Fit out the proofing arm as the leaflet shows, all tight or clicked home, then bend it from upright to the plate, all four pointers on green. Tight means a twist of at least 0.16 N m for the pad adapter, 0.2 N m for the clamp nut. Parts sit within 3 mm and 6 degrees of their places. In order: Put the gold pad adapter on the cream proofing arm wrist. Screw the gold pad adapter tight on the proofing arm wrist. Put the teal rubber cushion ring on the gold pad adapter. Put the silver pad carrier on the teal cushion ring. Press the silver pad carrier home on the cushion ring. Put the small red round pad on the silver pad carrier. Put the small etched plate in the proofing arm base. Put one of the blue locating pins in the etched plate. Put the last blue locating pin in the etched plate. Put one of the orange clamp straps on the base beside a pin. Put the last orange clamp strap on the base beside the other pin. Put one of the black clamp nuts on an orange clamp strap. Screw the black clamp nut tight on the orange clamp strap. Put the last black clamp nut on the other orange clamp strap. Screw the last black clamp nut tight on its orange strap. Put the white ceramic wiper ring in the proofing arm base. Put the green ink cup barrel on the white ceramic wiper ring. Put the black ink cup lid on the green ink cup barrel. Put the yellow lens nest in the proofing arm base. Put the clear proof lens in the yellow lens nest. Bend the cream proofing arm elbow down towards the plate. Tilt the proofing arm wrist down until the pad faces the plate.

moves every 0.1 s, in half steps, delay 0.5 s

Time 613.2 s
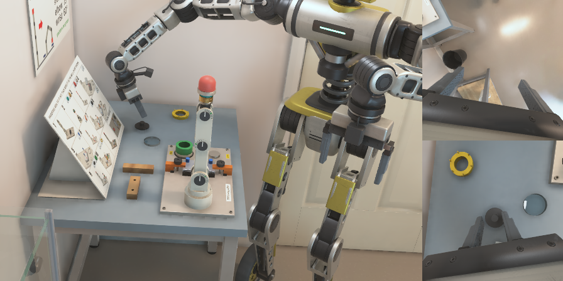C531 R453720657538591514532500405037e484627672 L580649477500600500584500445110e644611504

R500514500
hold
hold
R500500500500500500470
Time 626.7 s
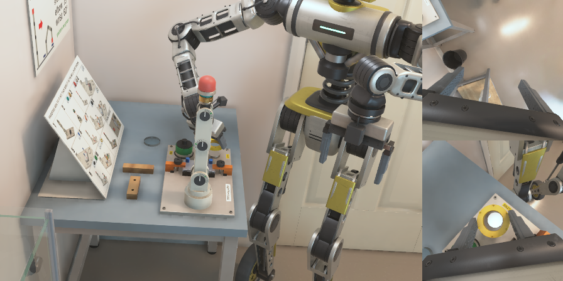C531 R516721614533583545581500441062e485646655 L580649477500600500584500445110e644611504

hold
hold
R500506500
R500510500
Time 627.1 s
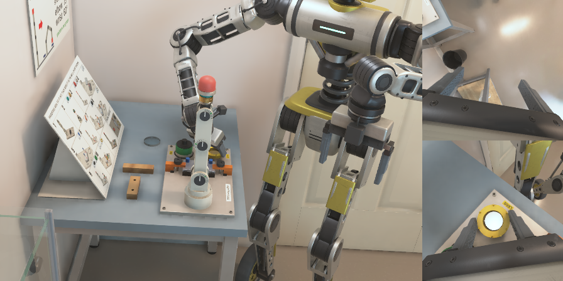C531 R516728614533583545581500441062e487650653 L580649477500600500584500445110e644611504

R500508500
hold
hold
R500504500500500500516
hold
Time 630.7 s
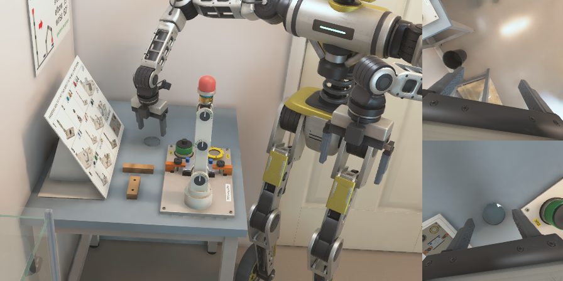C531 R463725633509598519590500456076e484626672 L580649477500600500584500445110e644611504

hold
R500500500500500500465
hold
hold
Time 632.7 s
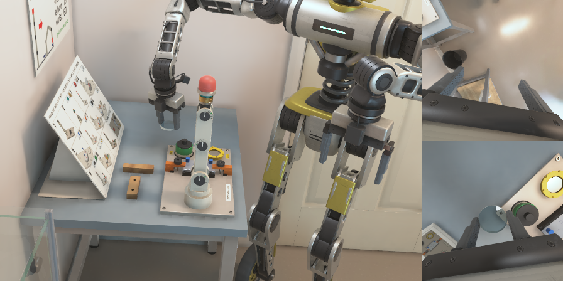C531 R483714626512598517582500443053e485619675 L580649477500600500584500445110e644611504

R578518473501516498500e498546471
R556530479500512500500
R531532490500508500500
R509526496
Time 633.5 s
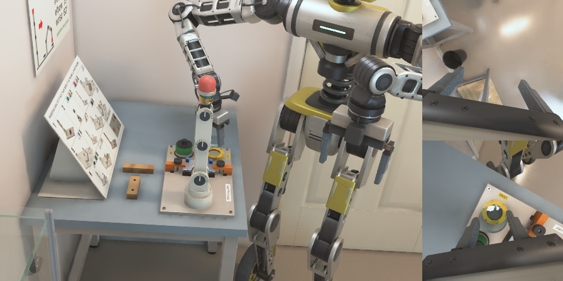C531 R516719614516598514565500424053e484633668 L580649477500600500584500445110e644611504

R500506500
R500514500
R500520500
R500524500
R500520500
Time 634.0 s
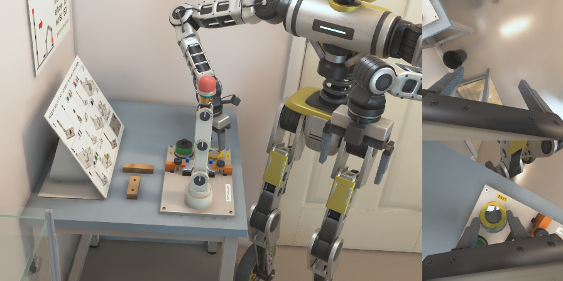C531 R516721614516598513565500424053e485636667 L580649477500600500584500445110e644611504

R500514500
hold
R500502500
hold
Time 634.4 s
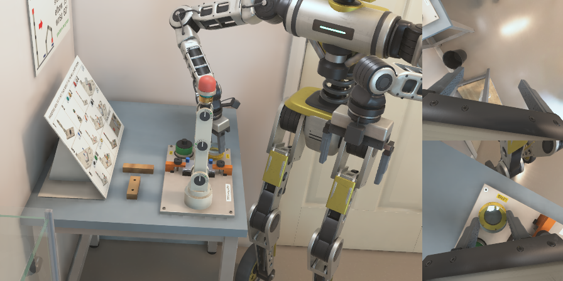C531 R516725614516598513565500424053e485638666 L580649477500600500584500445110e644611504

hold
R500500500500500500516
hold
hold
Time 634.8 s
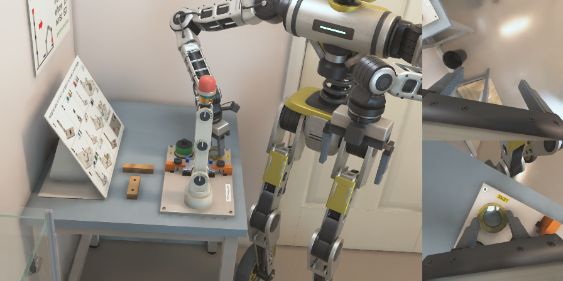C531 R516727614516598513565500424053e486639666 L580649477500600500584500445110e644611504

hold
R500492500
R500480500
R497460498498500499500
R492436493496498500500
R481430485487492502500
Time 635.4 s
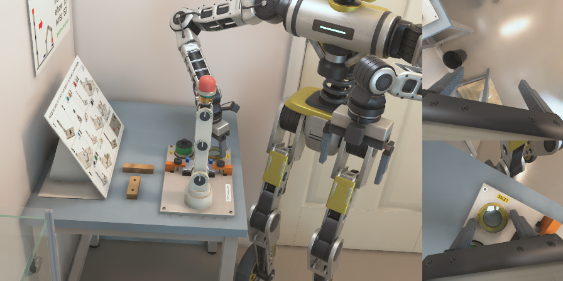C531 R516727614516598513565500424069e486639666 L580649477500600500584500445110e644611504

R467442474476486502500
R457454466469482501500
R454460464468482503500
R455462462467482504503
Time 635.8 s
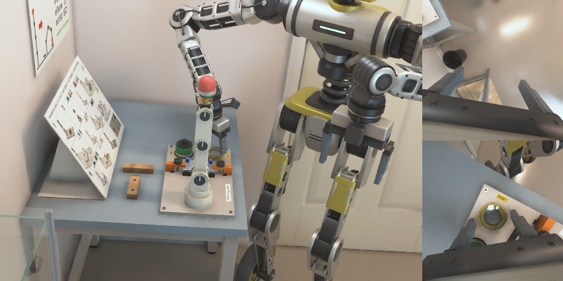C531 R516721613516598512565499424069e485634668 L580649477500600500584500445110e644611504

R455464462468482507500
R457464463468484507497
R456462465468484507500
R457458466469484510500
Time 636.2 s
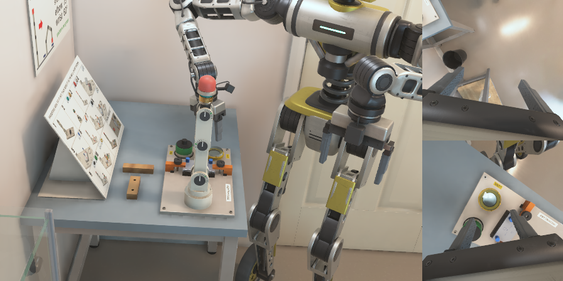C531 R510710608514599498571489431069e484625672 L580649477500600500584500445110e644611504

R461456468468484512500
R466452471468484512500
R473446475470484513500
R480440479470484513503
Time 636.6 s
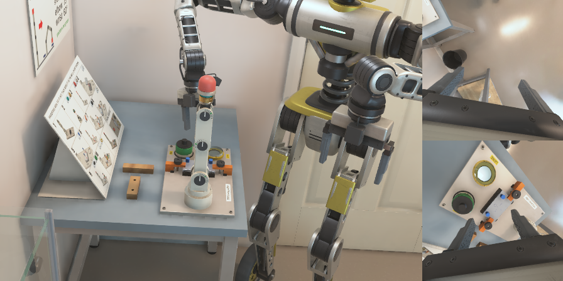C531 R500701600512596476581477445068e485615677 L580649477500600500584500445110e644611504

R488434484469486514500e526458527
R496434484469486514500
R507438476470486515495
R516450465469488517500
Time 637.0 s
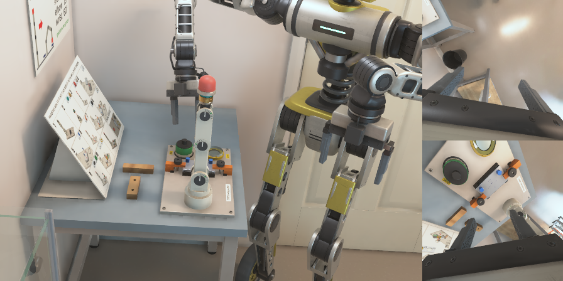C531 R491692593508589455588473462067e488607681 L580649477500600500584500445110e644611504

R524460451469488517500
R528470447473490515500
R528482447479492513500
R526488451481494512500
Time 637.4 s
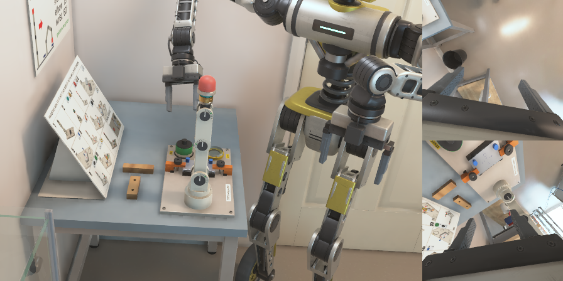C531 R488676589505576435595477480070e494597686 L580649477500600500584500445110e644611504

R525490452482494511500
R527494449482496511503
R530496444481496512500
R527494446483496513496
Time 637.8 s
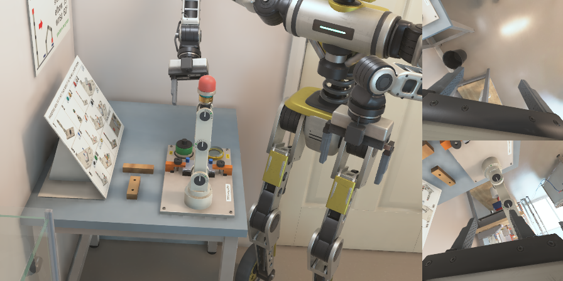C531 R494668578503561421599486492065e492602685 L580649477500600500584500445110e644611504

R521494459487496511500
R512496475490498506500
R506498490
hold
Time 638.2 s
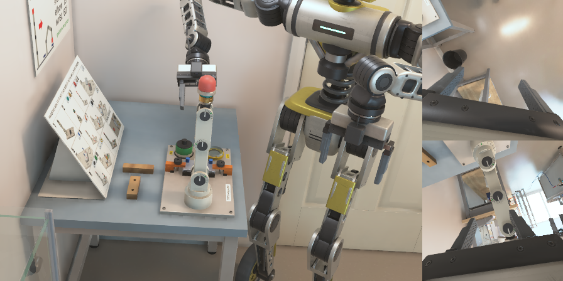C531 R499667569502552414600492497068e489611682 L580649477500600500584500445110e644611504

hold
hold
hold
hold
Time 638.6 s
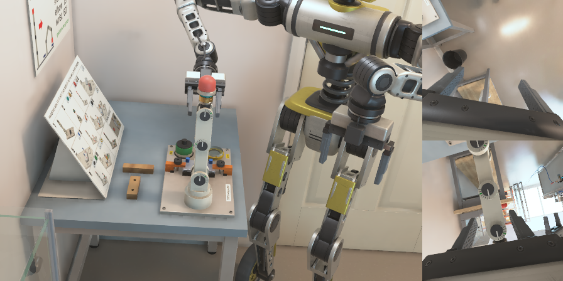C531 R503665560501542409600500501064e484616674 L580649477500600500584500445110e644611504

R501504491
R499510481
R499516469
R500518461
R500520456e483520449
R499520458
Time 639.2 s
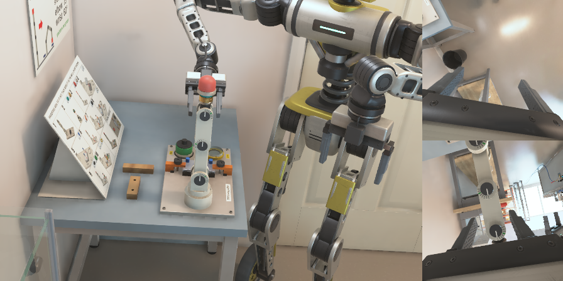C531 R504666559500542409600500500064e483617673 L580649477500600500584500445110e644611504

R498514467
R501510478
R502506489
hold
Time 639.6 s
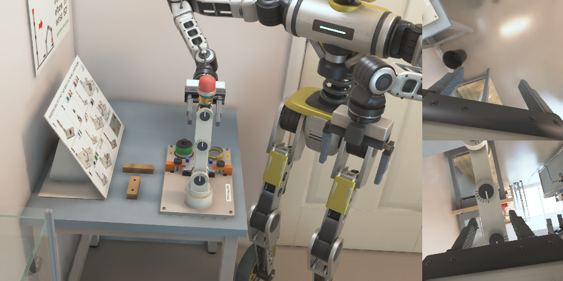C531 R504669552501542409600500501064e481621667 L580649477500600500584500445110e644611504

hold
R500498500500500500464
hold
R500500500
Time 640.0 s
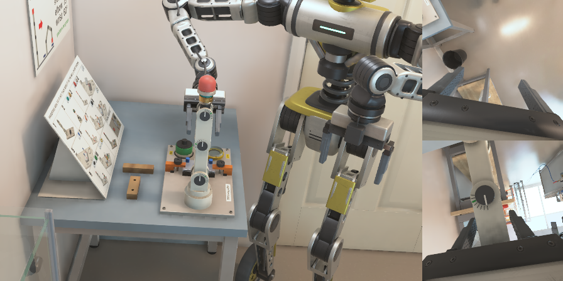C531 R504672545501542409600500500064e479624658 L580649477500600500584500445110e644611504

hold
hold
hold
R499500502500496500500
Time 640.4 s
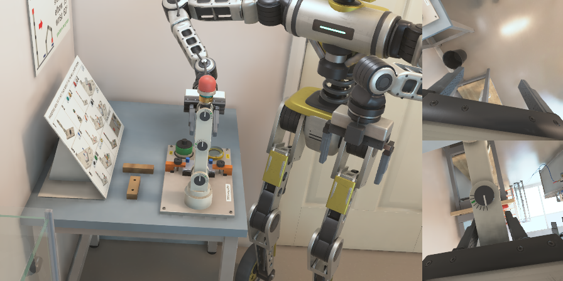C531 R504672545501542409600500501041e479624658 L580649477500600500584500445110e644611504

R500500500500490500500
R502502501502480501500
R504502500502470501500
R506502501500464500500
R506502501500462500500
R506502501500462500500
R505502503500462500500
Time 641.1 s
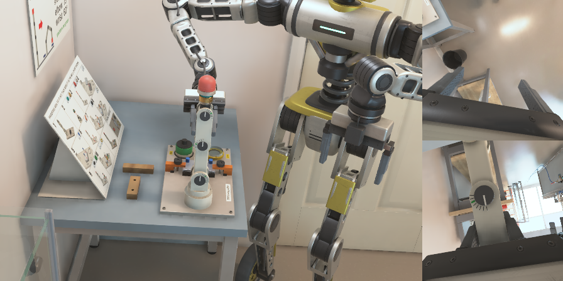C531 R504672545505542409600500505042e479623659 L580649477500600500584500445110e644611504

R505502503500460500500
R505500503500462500500e495488469
R504502505500462500500
R504500505500460500500e496506467
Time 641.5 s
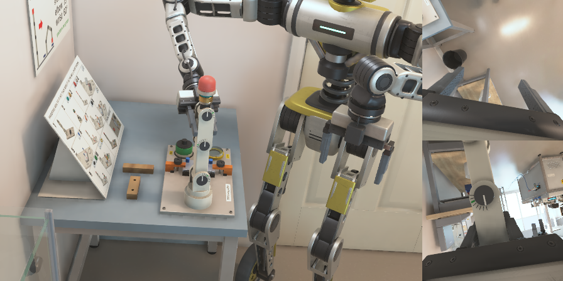C531 R505672546528542414595500531042e477615655 L580649477500600500584500445110e644611504

R504502505500460500500
R504502505500462500500
R503502506500462500500
R503502506500460500500
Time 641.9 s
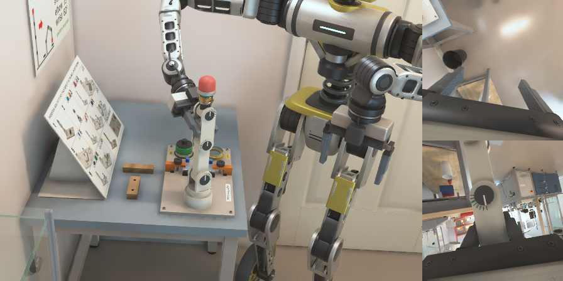C531 R507672546549542424584500554042e476611650 L580649477500600500584500445110e644611504

R503502506500460500500
R503502506500462500500
R502502508500462500500
R500502507500460500500
